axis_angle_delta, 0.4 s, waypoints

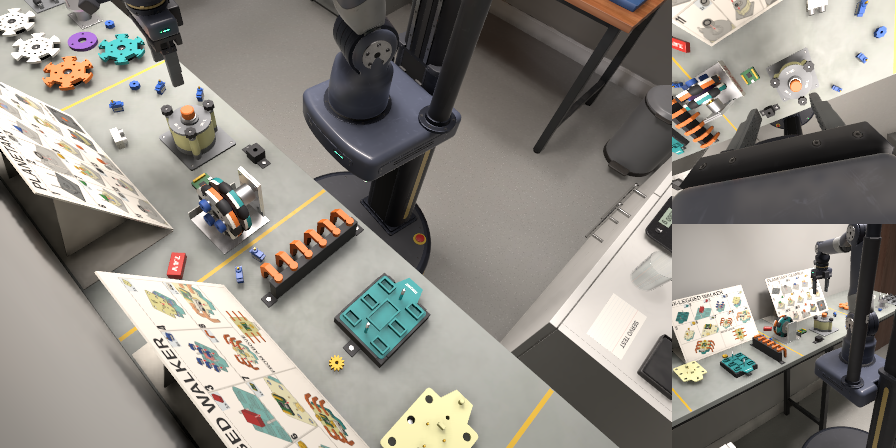R 450 -98 1104, 0 0 -100, 0 -100 0, 71. Base. Camera 627 627 1669, -35 -41 -84, -81 58 6

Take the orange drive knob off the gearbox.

position: -1.7 -3.0 -9.5; rotation: -0.08 -0.96 0.25 0.2; gripper: 4.2
base: 0.0 0.0 0.0
